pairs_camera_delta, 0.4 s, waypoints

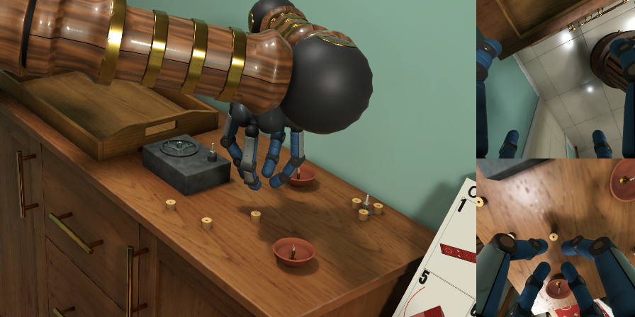R 42 28 1406, -5 88 47, 90 25 -36, 35, tips 0 -30 179, 25 0 179, 0 25 179, -25 0 179. L -601 -425 1602, -2 88 47, 85 26 -46, 195, tips 0 110 179, 110 0 179, 0 -110 179, -110 0 179. Camera 758, 7 -89 -45

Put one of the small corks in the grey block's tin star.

R: position x=-1 y=+0 z=+1 rotation rx=-1.1 ry=-0.9 rz=+0.5 grip=-11 thumb thumb_x=+0 thumb_y=+6 thumb_z=-1 index index_x=-7 index_y=+0 index_z=-3 middle middle_x=+0 middle_y=-7 middle_z=-3 ring ring_x=+7 ring_y=+0 ring_z=-3 | L: position x=+0 y=+0 z=-1 rotation rx=+0.0 ry=+0.0 rz=-0.1
